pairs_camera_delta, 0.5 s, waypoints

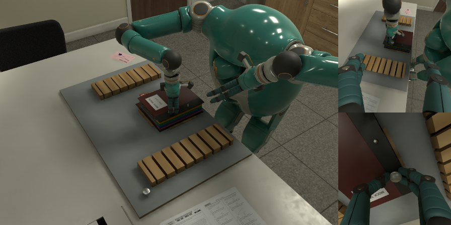R 13 -16 1292, 1 74 67, 12 67 -73, 15, tips 0 -16 145, 12 16 146, -12 16 146. L 189 -82 1012, -49 17 86, 73 -46 51, 126, tips 0 75 145, 12 -74 147, -12 -74 147. Base. Camera 947, 0 -74 -67

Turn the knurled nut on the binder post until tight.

R: position x=+0 y=+0 z=-2 rotation rx=+0.5 ry=+46.7 rz=+42.6 grip=-15 thumb thumb_x=+0 thumb_y=+17 thumb_z=-8 index index_x=+0 index_y=-13 index_z=-5 middle middle_x=+0 middle_y=-13 middle_z=-5 | L: position x=+0 y=+0 z=+0 | base forward=+0 left=+0 turn_left=+0.0
